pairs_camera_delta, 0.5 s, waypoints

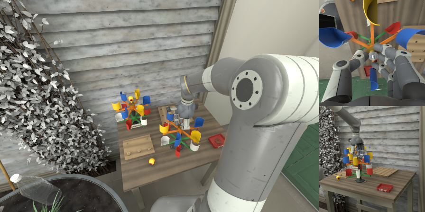R 135 107 776, 0 74 68, -12 -67 73, 23, tips 0 -20 175, 30 12 175, 0 26 179, -30 11 175. Base. Camera 841, 0 -74 -68

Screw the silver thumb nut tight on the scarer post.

position x=-5 y=-2 z=+2 rotation rx=+0.0 ry=+41.5 rz=+38.1 grip=-14 thumb thumb_x=+0 thumb_y=+12 thumb_z=-5 index index_x=+0 index_y=+0 index_z=+0 middle middle_x=+0 middle_y=-15 middle_z=-5 ring ring_x=+0 ring_y=+0 ring_z=+0 | base forward=+0 left=+0 turn_left=+0.0
